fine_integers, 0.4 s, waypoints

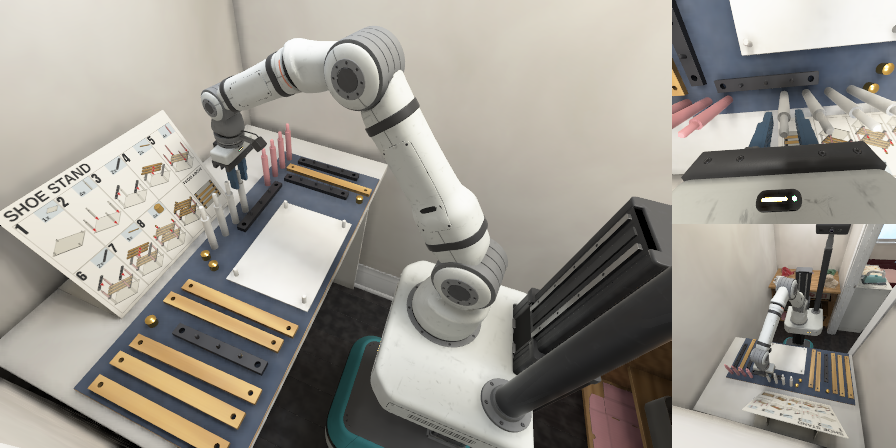R 652 -129 987, 0 0 -100, 2 100 0, 31. Base. Camera 198 428 1572, 20 -65 -74, -93 -35 6
65163,-12866,98688,-260,-31408,42,3116,0,0,0

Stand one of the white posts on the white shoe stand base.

65200,-12863,95455,-260,-31372,4,1116,-25,0,0
